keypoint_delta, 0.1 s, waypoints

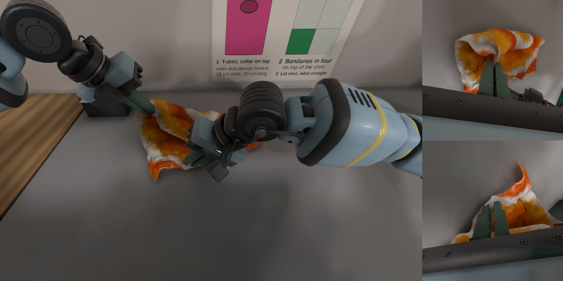R -44 339 273, -58 80 18, -81 -58 -1, 7. L -143 251 353, 45 84 29, 88 -47 0, 2. Base. Head 0 45. Camera 359, 0 71 71, 100 0 0

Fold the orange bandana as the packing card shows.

R499504501506506498499501498 L499490540479503520485497520 B500500500 E500498
